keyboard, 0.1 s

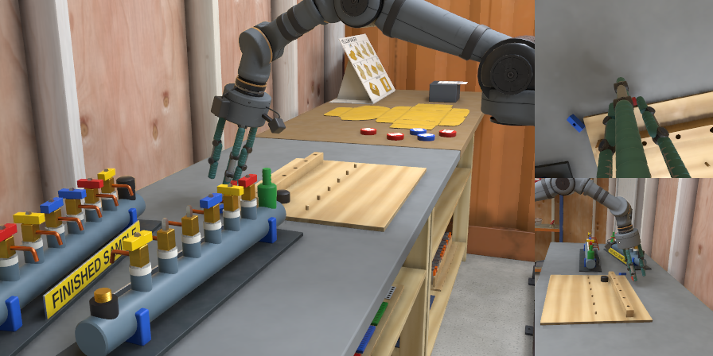R -100 354 1293, -29 95 12, -12 -16 98, 46. Base. Camera 397, -1 27 96, 100 2 0

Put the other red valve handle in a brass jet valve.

> a2 r12 s20 q3 x9
